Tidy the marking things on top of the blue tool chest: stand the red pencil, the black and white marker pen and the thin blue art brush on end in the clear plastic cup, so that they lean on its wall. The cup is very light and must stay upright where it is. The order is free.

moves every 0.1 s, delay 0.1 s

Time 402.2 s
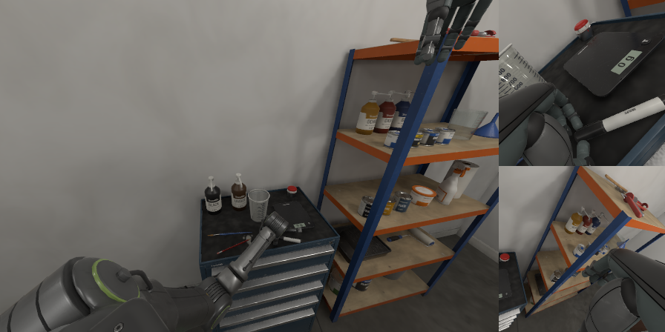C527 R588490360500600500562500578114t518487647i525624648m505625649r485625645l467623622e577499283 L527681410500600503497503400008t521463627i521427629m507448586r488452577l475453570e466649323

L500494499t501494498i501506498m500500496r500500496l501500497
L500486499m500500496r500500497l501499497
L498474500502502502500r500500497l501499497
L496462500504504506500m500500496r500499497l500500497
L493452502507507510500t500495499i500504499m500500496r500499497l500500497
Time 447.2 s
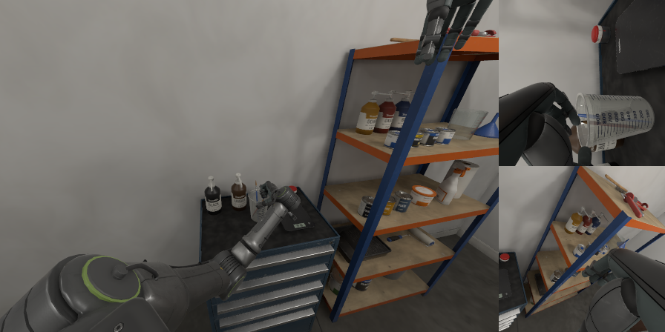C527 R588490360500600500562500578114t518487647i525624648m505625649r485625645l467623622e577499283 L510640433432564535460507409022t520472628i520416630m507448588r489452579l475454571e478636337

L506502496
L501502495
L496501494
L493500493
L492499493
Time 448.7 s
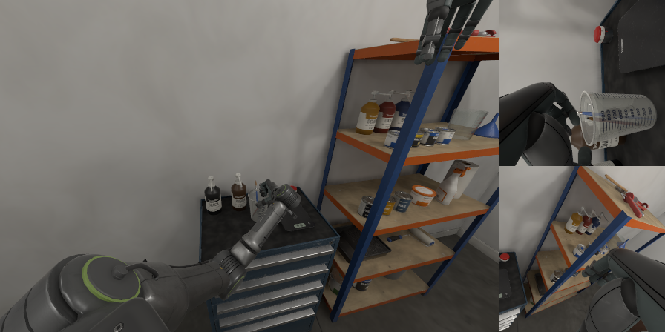C527 R588490360500600500562500578114t518487647i525624648m505625649r485625645l467623622e577499283 L509636431432564535460507409022t520472628i520416630m507448588r489452579l475454571e477637337

L509493496
L520487492
L534479488
L543474485
L549470485
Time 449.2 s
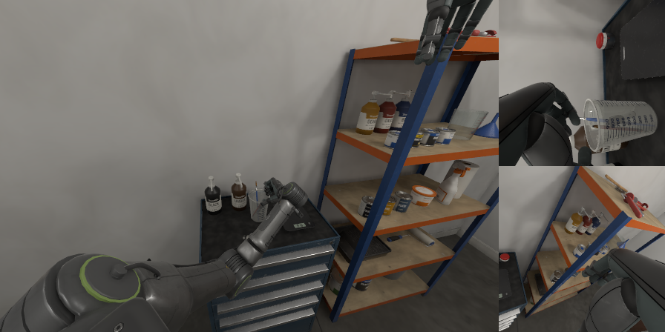C527 R588490360500600500562500578114t518487647i525624648m505625649r485625645l467623622e577499283 L518631428432564535460508409022t520472628i520416630m507448588r489452579l475454571e486634336

L550471487
L543475489
L532481491
L519488494
hold
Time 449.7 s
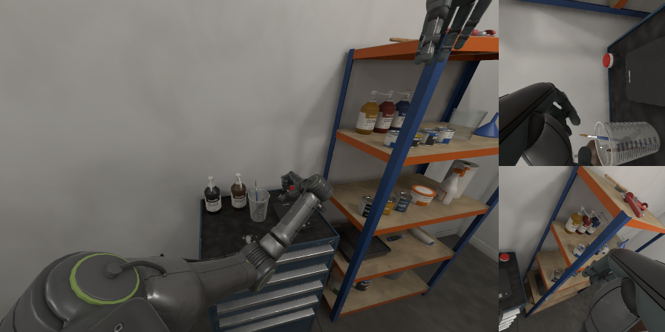C527 R588490360500600500562500578114t518487647i525624648m505625649r485625645l467623622e576499283 L534622424432564535460507409022t520472628i520416630m507448588r489452579l475454571e500625335

hold
hold
hold
hold
hold
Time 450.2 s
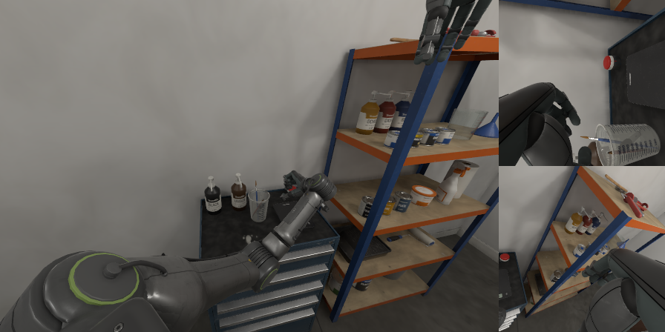C527 R588490360500600500562500578114t518487647i525624648m505625649r485625645l467623622e576499283 L535621424432564535460507409022t520472628i520416630m507448588r489452579l475454571e501625335

hold
hold
hold
hold
hold
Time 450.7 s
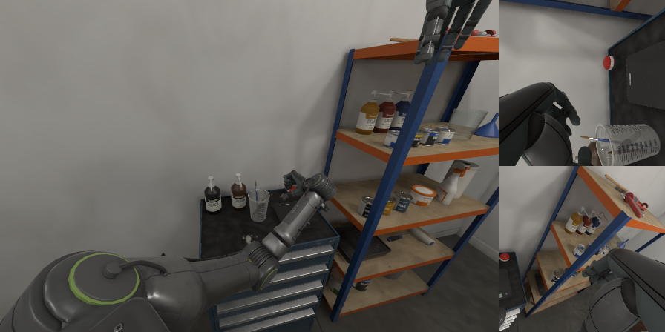C527 R588490360500600500562500578114t518487647i525624648m505625649r485625645l467623622e576499283 L535621424432564535460507409022t520472628i520416630m507448588r489452579l475454571e501625335

done
